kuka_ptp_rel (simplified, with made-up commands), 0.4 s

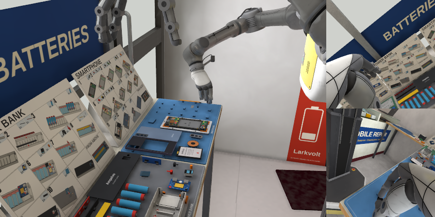R joints 49 66 -65 111 114 -68 -67, 454 -247 892, -18 -4 -98, -39 92 4, 0, tips 18 39 122, 19 62 124, 7 49 68, -11 46 61. L joints 16 94 27 117 94 -94 33, 483 505 1346, 0 0 -100, -100 0 0, 104, tips 9 10 133, 25 -112 135, 6 -113 135, -11 -113 131. Torso joints 793. Base. Camera 299 1016 1464, 25 -87 -43, -96 -27 -1

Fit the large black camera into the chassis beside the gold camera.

R: PTP_REL {A1 4.49, A2 -7.60, A3 -2.25, A4 -3.49, A5 -3.90, A6 6.49, A7 13.44}
R: GRIP(0.0)
R: SET_middle({middle_x 0.0, middle_y 0.8, middle_z -1.5})
L: PTP_REL {A1 0.04, A2 0.05, A3 0.12, A4 -0.01, A5 0.09, A6 -0.10, A7 0.02}
